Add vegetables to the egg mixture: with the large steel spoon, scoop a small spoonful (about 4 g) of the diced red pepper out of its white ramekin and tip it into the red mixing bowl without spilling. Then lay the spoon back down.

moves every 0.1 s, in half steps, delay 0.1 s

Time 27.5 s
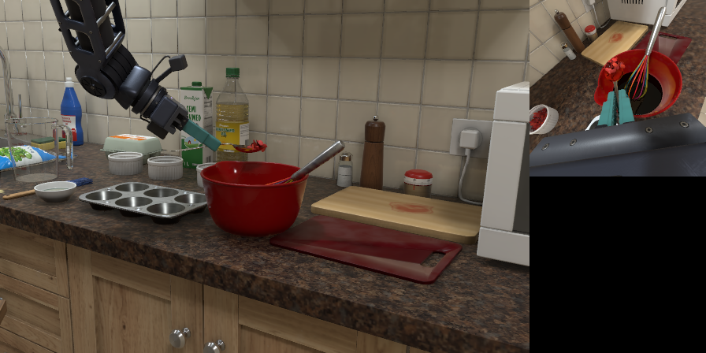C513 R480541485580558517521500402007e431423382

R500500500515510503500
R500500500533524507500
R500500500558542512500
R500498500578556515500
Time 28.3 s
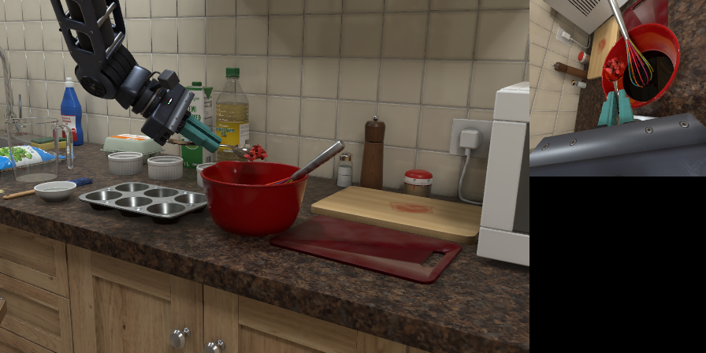C513 R480541485580558517473559423007e432423381

R500500500611582523500
R500500500611582523500e510504497
R500500500610580524500e512504496
R500500500610580524500e512504496
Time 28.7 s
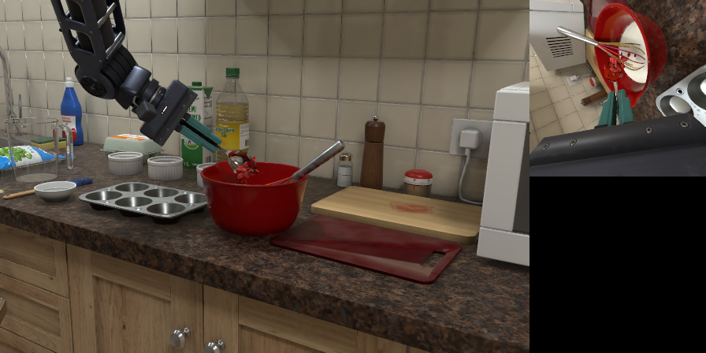C513 R480541485580558517441581501007e434424381

R500500500609580522500
R498500501606578521500
R498500501594568520500
R500498500579558517500
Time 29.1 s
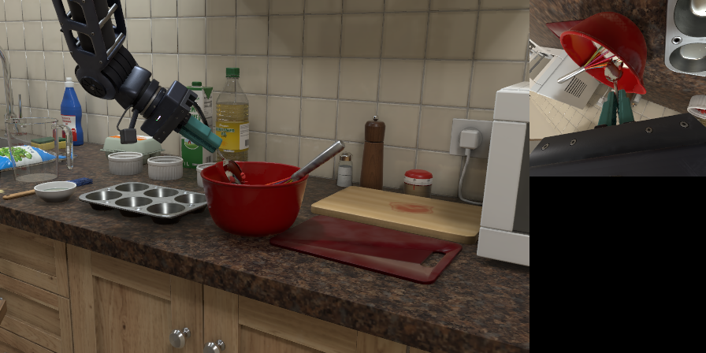C513 R480541485580558517446556563007e434424381

R500498500558542512500
R500498500538528507500
R500500500520514503500
hold
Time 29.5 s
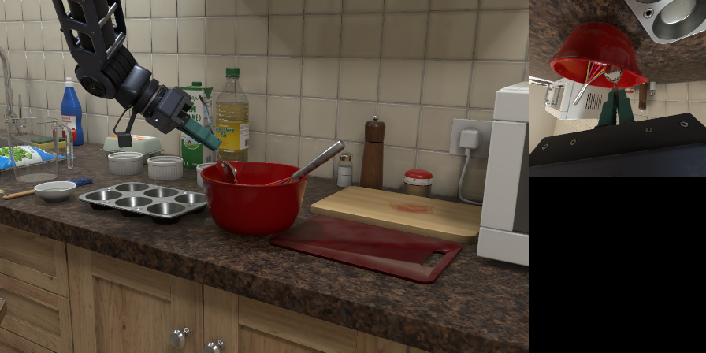C513 R480541485580558517462527589007e434424381

hold
hold
hold
hold
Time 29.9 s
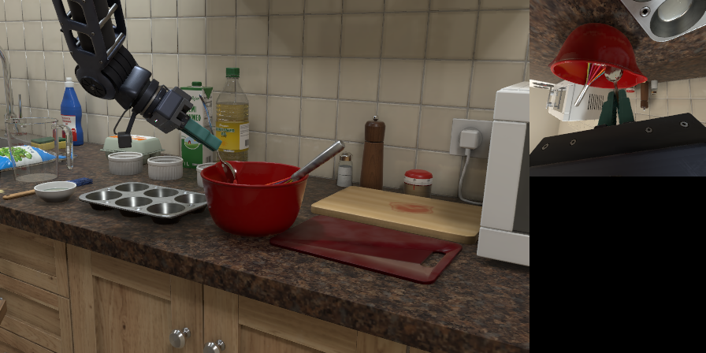C513 R480541485580558517463526589007e435424381

hold
hold
hold
hold
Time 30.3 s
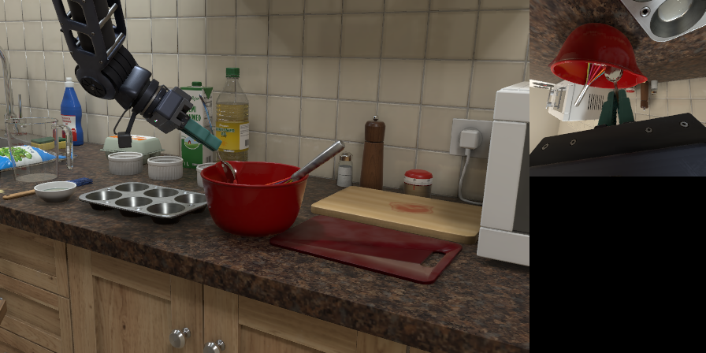C513 R480541485580558517462526589007e435424381

hold
hold
hold
hold
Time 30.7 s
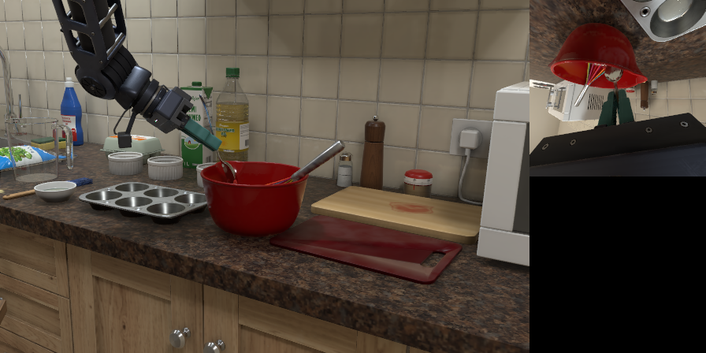C513 R480541485580558517462526589007e435424381

hold
hold
hold
hold
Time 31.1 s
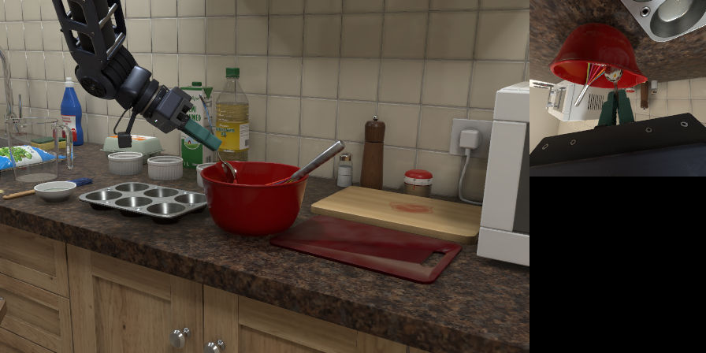C513 R480541485580558517462526589007e435424381

hold
hold
hold
hold
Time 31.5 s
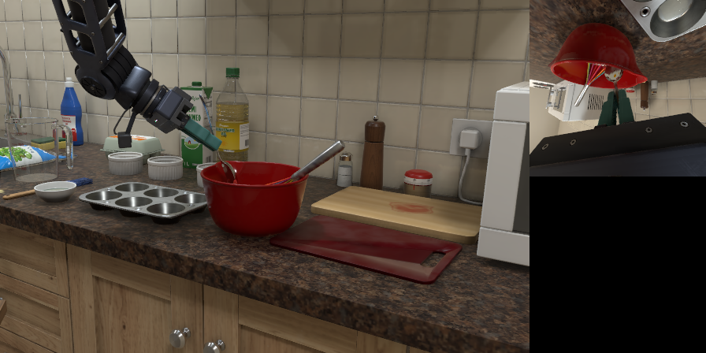C513 R480541485580558517462526589007e435424381

hold
hold
hold
hold
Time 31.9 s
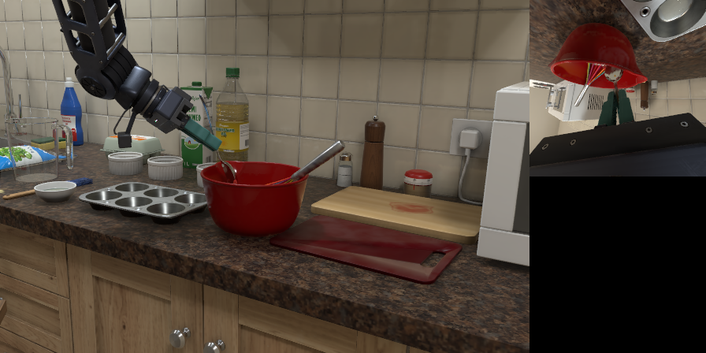C513 R480541485580558517462526589007e435424381

hold
hold
hold
hold
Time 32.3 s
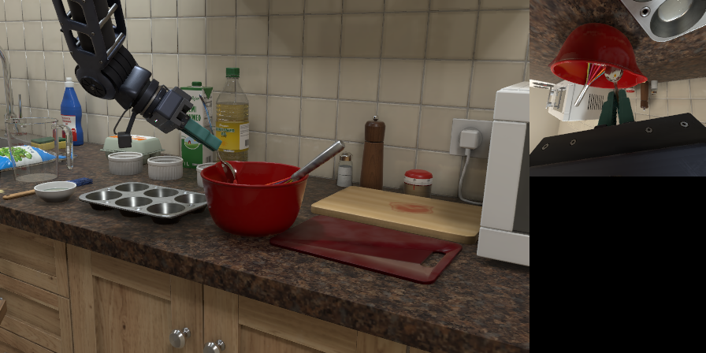C513 R480541485580558517462526589007e435424381

hold
hold
hold
hold
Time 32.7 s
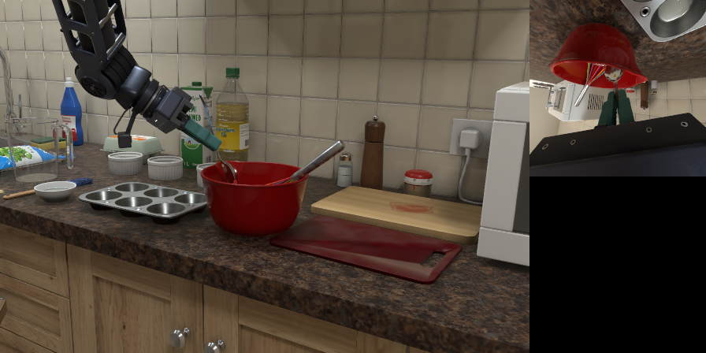C513 R480541485580558517462526589007e435424381

hold
hold
hold
hold
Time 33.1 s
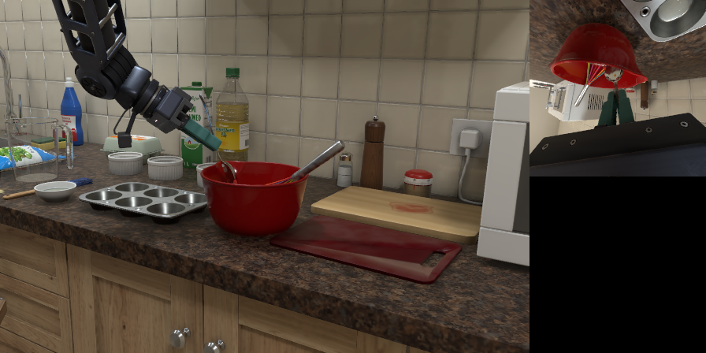C513 R480541485580558517462526589007e435424381

hold
hold
hold
hold
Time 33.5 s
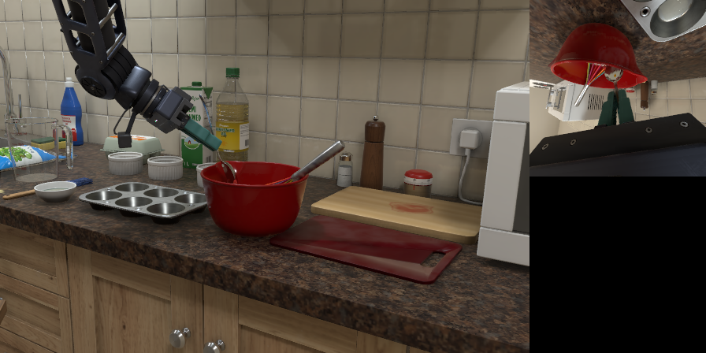C513 R480541485580558517462526589007e435424381

hold
hold
hold
hold
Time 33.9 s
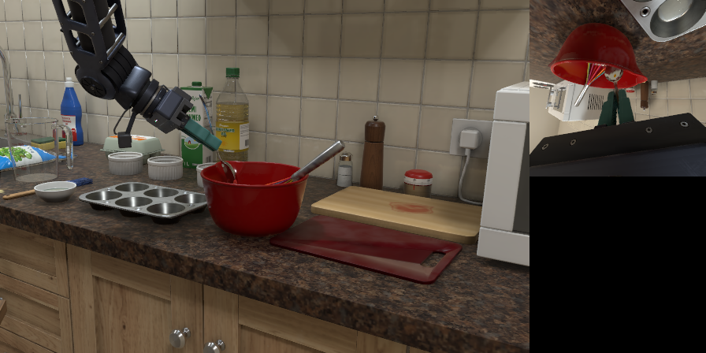C513 R480541485580558517462526589007e435424381

hold
hold
hold
hold
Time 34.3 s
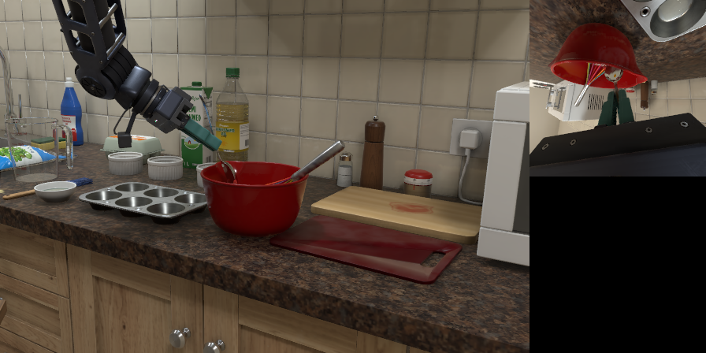C513 R480541485580558517462526589007e435424381

hold
R500498500482488496500
R500498500461472491500e504500498
R500498500432450486500
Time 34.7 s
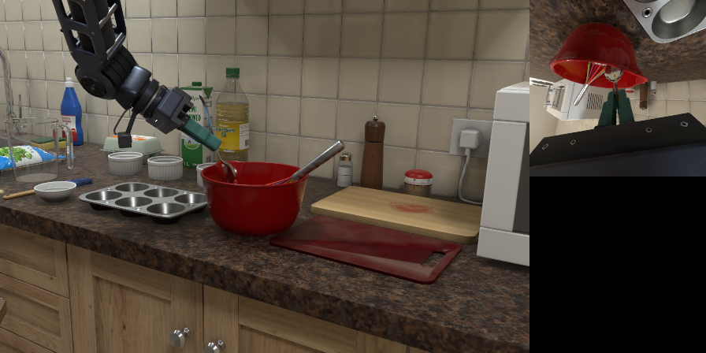C513 R480541485580558517460530586007e435424381

R500500500411434481500
R500500500398426479500
R500500500393422477500
R500500500390420476500e496498502
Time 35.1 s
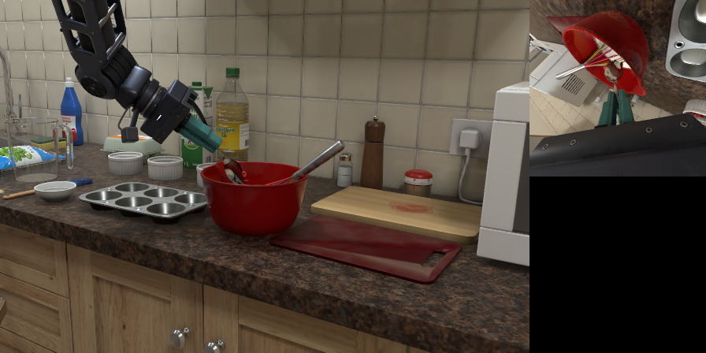C513 R480541485580558517440573533007e434424381

R500500500389420477500e498500501
R500500500389420477500e498500501
R500500500390420476500e494498501
R500498500398424479500e494498501
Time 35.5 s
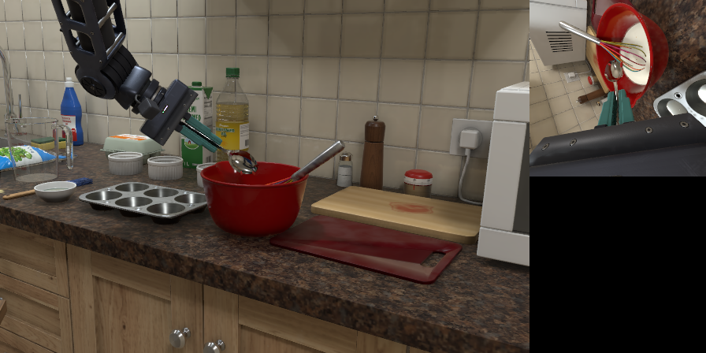C513 R480541485580558517453577456007e433424381

R501498497408434480500
R505492484436454486500
R509486466462472493500
R521476437480484497500
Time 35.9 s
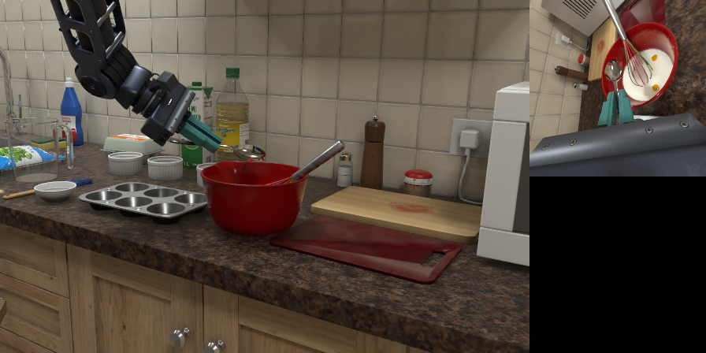C513 R480540484580558517477554419007e432423381

R534472414486486499500
R549472395486484499500
R560478387483482498500
R572488388482480496500
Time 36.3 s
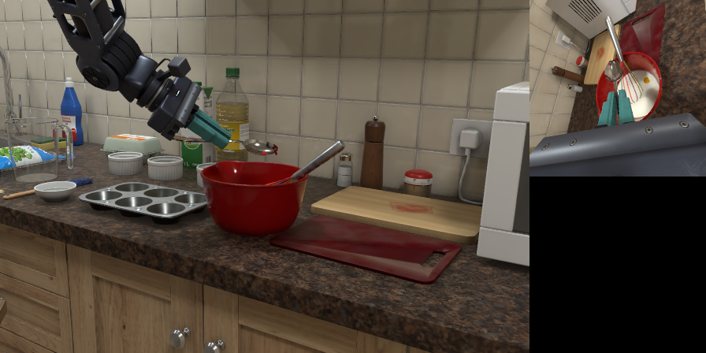C513 R486536470579559519486547413007e425417370

R582498394482478496500
R591508402482478496500
R600518411481476494500
R608526427481474494500e538506469
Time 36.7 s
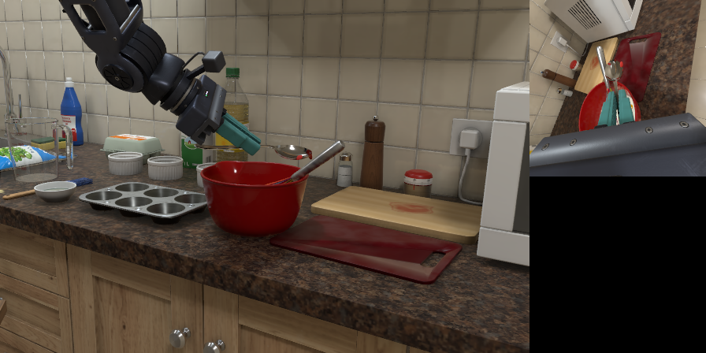C513 R500536453577559522498537407007e418413360

R615534439481470494500
R622538454480470492500
R623544467482468491500
R626548481481468490500
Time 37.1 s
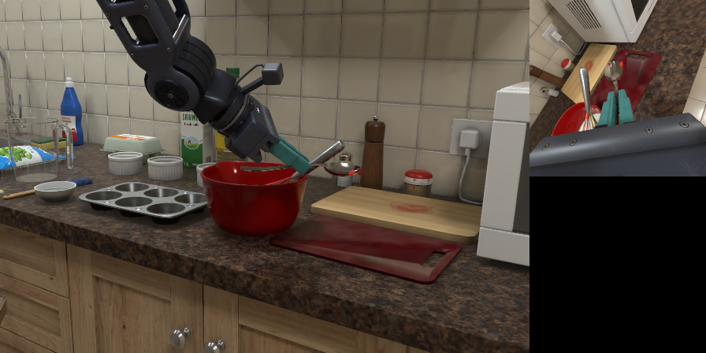C513 R520541443575559529515526405007e426415355

R625552493483466489500
R623556505482464487500
R618560515482462487500
R603562520483462484500
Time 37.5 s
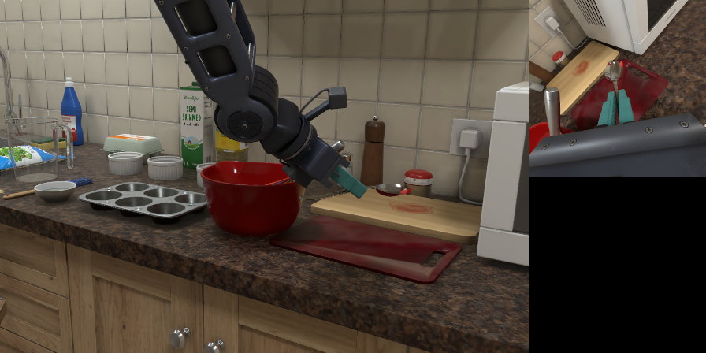C513 R543552443572558538538513409007e450425352

R583562524484464483500e619578464
R555560527488468486500e607576459
R531556529490476489500e596572459
R510558528495484494500e583568468
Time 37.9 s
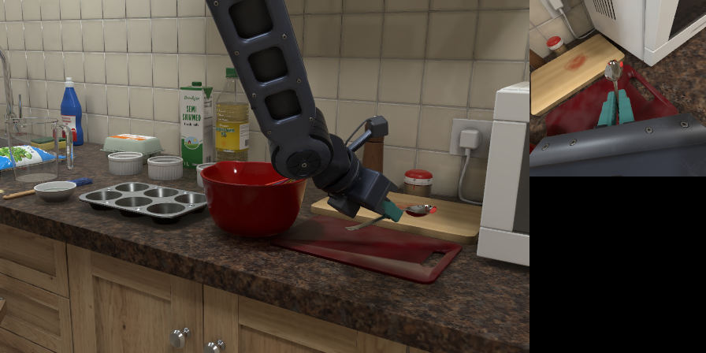C513 R554561446569556546554503416007e464435348

R501558524e568560482
R499552516
R497540511
hold
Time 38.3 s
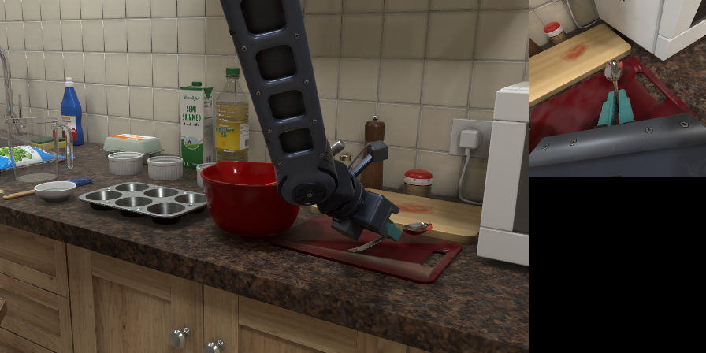C513 R554570450568556549558500419007e476445345

R498510501
hold
hold
R500500500
